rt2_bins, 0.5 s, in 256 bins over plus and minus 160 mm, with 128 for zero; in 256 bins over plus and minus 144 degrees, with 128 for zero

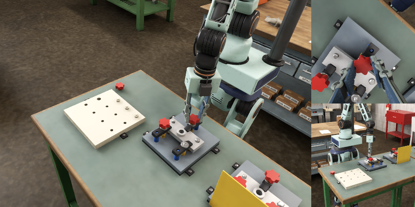R 356 94 967, 0 0 -100, -80 60 0, 34. Base. Camera 907 434 1543, -55 -53 -65, -73 68 7

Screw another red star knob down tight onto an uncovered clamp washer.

0 128 128 128 128 128 117 209 128 128 128
